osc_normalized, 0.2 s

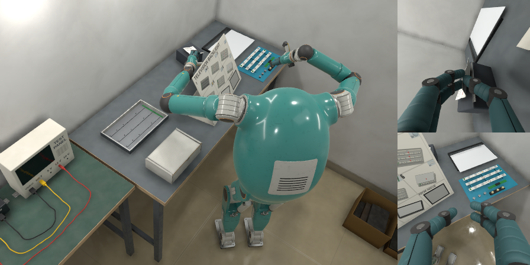R 494 -107 219, 60 29 -75, 43 -90 0, 23, tips 0 -21 145, 12 20 146, -12 20 146. L 711 274 104, 92 -36 -17, -25 -18 -95, 0, tips 0 6 144, 12 -6 146, -12 -5 146. Base. Camera -938 574 1386, 63 -14 -76, -12 -99 9

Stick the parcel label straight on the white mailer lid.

[0.000, 0.000, 0.000, 0.000, 0.000, 0.000, 0.62, 0.000, 0.000, 0.000, 0.000, 0.000, 0.000, 0.000, 0.000, 0.000, -0.021, 0.042, 0.163, 0.000, 0.000, 0.000, 1.00, 0.000, 0.011, 0.008, 0.000, 0.000, 0.000, 0.000, -0.019, 0.011, 0.000, 0.000, 0.000]
